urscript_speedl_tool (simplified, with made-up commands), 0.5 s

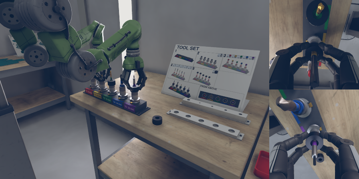R -13 308 785, 0 100 0, 90 0 44, 24, tips 18 -20 146, 18 20 146, -18 20 146, -18 -19 146. L -197 307 948, 0 100 -1, -62 -1 -79, 18, tips 19 17 145, 18 -17 145, -18 -17 145, -18 17 145. Base. Camera 425, -1 38 93, 100 4 0

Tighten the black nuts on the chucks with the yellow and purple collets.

right: speedl(in_tool([0.000, 0.000, -0.001, 0.00, 0.00, -1.93]), a=5)
right: rq_move(198)
right: set_thumb([0.000, -0.001, -0.001])
right: set_index([0.000, 0.006, -0.001])
right: set_middle([0.000, 0.003, 0.001])
right: set_ring([0.000, -0.003, 0.000])
left: speedl(in_tool([0.001, 0.000, 0.000, 0.00, 0.00, 0.00]), a=5)
left: rq_move(249)
left: set_thumb([0.000, 0.000, 0.000])
left: set_index([0.000, 0.000, 0.000])
left: set_middle([0.000, 0.000, 0.000])
left: set_ring([0.000, 0.000, 0.000])
set_base([0.000, 0.000, 0.000])
